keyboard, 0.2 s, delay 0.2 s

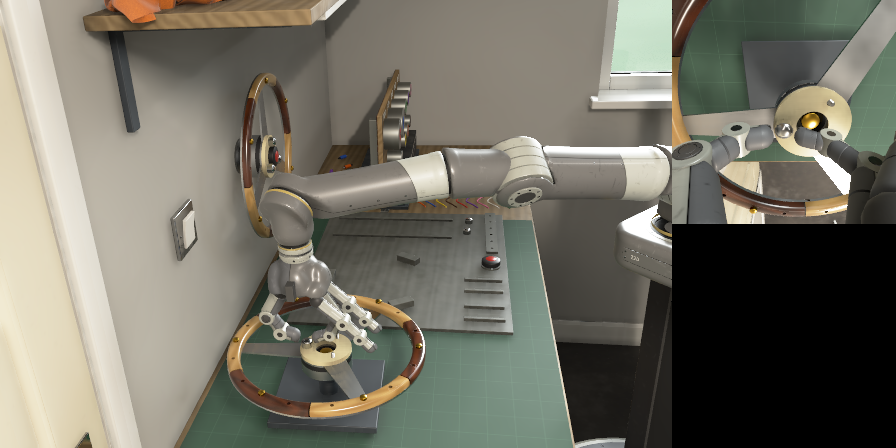R -97 748 1084, 3 100 0, 98 -3 -20, 21, tips 0 -23 158, 30 125 157, 0 21 160, -30 125 157. Base. Camera 879, -2 43 90, 100 6 0

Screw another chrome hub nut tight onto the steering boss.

> d11 r12 w18 q7 z5
